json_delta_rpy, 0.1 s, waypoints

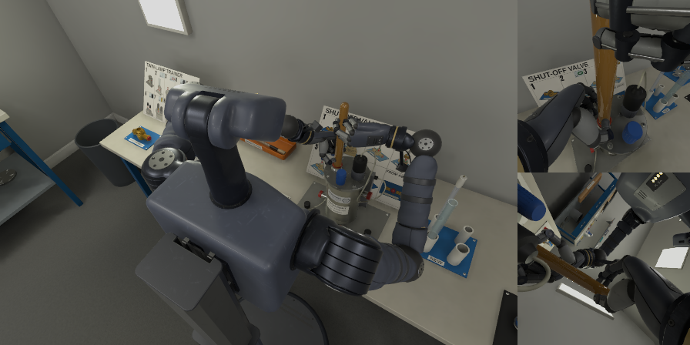R 484 -56 450, 53 84 -2, -84 54 1, 18, tips 16 26 125, 26 58 126, 7 59 125, -10 43 56, -22 42 51. L 491 -55 286, -13 -57 -81, -98 22 0, 13, tips 17 -27 106, 17 -67 108, 7 -44 74, -10 -40 66, -21 -39 59. Base. Camera -184 -274 1034, 51 43 -75, 53 -84 -12

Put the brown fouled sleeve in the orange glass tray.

{"right": {"position": {"x": 0.9, "y": 0.5, "z": -7.0}, "rotation": {"roll": 0.0, "pitch": -0.2, "yaw": 0.0}, "grip": 0.04, "thumb": {"thumb_x": 2.9, "thumb_y": 34.8, "thumb_z": -13.9}, "index": {"index_x": -6.7, "index_y": -23.7, "index_z": -11.2}, "middle": {"middle_x": -0.9, "middle_y": -8.2, "middle_z": -4.0}, "ring": {"ring_x": -0.3, "ring_y": -0.5, "ring_z": -0.3}, "little": {"little_x": 0.4, "little_y": 0.0, "little_z": -0.1}}, "left": {"position": {"x": 0.0, "y": 0.9, "z": -16.1}, "rotation": {"roll": 0.0, "pitch": 0.0, "yaw": 0.1}, "grip": 0.14, "thumb": {"thumb_x": 0.0, "thumb_y": 0.2, "thumb_z": 0.0}, "index": {"index_x": 0.1, "index_y": -0.5, "index_z": 0.2}, "middle": {"middle_x": 0.2, "middle_y": -0.1, "middle_z": 0.3}, "ring": {"ring_x": -0.1, "ring_y": 0.7, "ring_z": -0.2}, "little": {"little_x": 0.3, "little_y": 0.0, "little_z": 0.1}}, "base": {"forward": -0.2, "left": 0.0, "turn_left": 0.0}}
